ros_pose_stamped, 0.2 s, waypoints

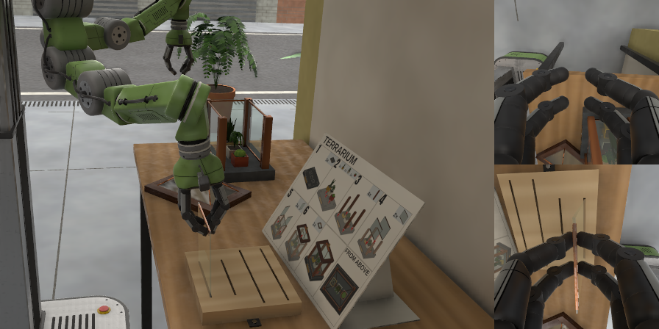R 352 -634 170, 16 0 -99, -99 -1 -16, 0, tips 19 -6 146, 18 6 147, -18 6 146, -18 -7 146. L 438 438 251, 0 0 -100, 100 4 0, 16, tips 18 16 146, 18 -16 146, -18 -16 147, -18 17 147. Base. Camera 166 -1593 672, 25 90 -36, 97 -24 6
right_pose: {position: {x: 0.3525, y: -0.6339, z: 0.1696}, orientation: {x: -0.708, y: 0.702, z: -0.057, w: 0.058}}
right_gripper: {position: 0.0000}
right_thumb: {thumb_x: 0.0186, thumb_y: -0.0064, thumb_z: 0.1464}
right_index: {index_x: 0.0184, index_y: 0.0060, index_z: 0.1466}
right_middle: {middle_x: -0.0184, middle_y: 0.0059, middle_z: 0.1459}
right_ring: {ring_x: -0.0184, ring_y: -0.0066, ring_z: 0.1462}
left_pose: {position: {x: 0.4379, y: 0.4381, z: 0.2505}, orientation: {x: -0.694, y: -0.720, z: 0.000, w: 0.001}}
left_gripper: {position: 0.0163}
left_thumb: {thumb_x: 0.0185, thumb_y: 0.0161, thumb_z: 0.1462}
left_index: {index_x: 0.0184, index_y: -0.0163, index_z: 0.1465}
left_middle: {middle_x: -0.0184, middle_y: -0.0162, middle_z: 0.1468}
left_ring: {ring_x: -0.0184, ring_y: 0.0169, ring_z: 0.1468}
base: {forward: 0.0000, left: 0.0000, turn_left: 0.000}

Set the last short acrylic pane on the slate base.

right_pose: {position: {x: 0.3525, y: -0.6345, z: 0.1816}, orientation: {x: -0.708, y: 0.702, z: -0.057, w: 0.058}}
right_gripper: {position: 0.0003}
right_thumb: {thumb_x: 0.0186, thumb_y: 0.0252, thumb_z: 0.1247}
right_index: {index_x: 0.0184, index_y: -0.0375, index_z: 0.1121}
right_middle: {middle_x: -0.0184, middle_y: -0.0351, middle_z: 0.1139}
right_ring: {ring_x: -0.0184, ring_y: 0.0335, ring_z: 0.1141}
left_pose: {position: {x: 0.4378, y: 0.4381, z: 0.2506}, orientation: {x: -0.694, y: -0.720, z: 0.000, w: 0.001}}
left_gripper: {position: 0.0164}
left_thumb: {thumb_x: 0.0185, thumb_y: 0.0158, thumb_z: 0.1459}
left_index: {index_x: 0.0184, index_y: -0.0162, index_z: 0.1465}
left_middle: {middle_x: -0.0184, middle_y: -0.0161, middle_z: 0.1469}
left_ring: {ring_x: -0.0184, ring_y: 0.0168, ring_z: 0.1468}
base: {forward: 0.0001, left: -0.0001, turn_left: 0.000}
